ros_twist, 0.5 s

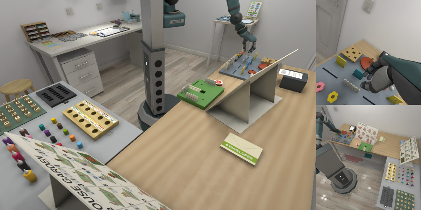R 475 -414 917, 16 8 -98, 49 -87 1, 14, tips 15 32 125, 24 61 125, 6 61 125. Base. Camera -529 -1293 1357, 27 74 -62, 94 -35 -2

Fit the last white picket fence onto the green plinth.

twist: {linear: {x: -0.008, y: -0.017, z: -0.078}, angular: {x: 0.00, y: 0.00, z: -0.03}}
gripper: {position: 0.014}
thumb: {thumb_x: 0.000, thumb_y: 0.000, thumb_z: 0.000}
index: {index_x: 0.000, index_y: 0.000, index_z: 0.000}
middle: {middle_x: 0.000, middle_y: 0.000, middle_z: 0.000}
cmd_vel: {linear: {x: 0.000, y: 0.000}, angular: {z: 0.000}}
